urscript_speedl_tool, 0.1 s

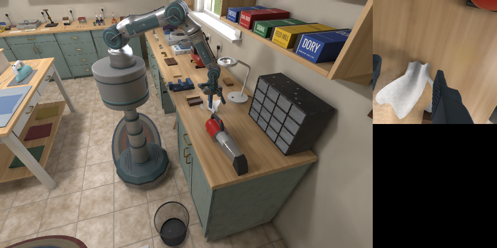R 169 755 1053, 1 100 0, -96 1 -27, 83. Camera 1708, 0 66 75, 100 0 0

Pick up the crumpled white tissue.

speedl(in_tool([0.000, 0.000, 0.000, 0.00, 0.00, 0.00]), a=5)
rq_move(20)
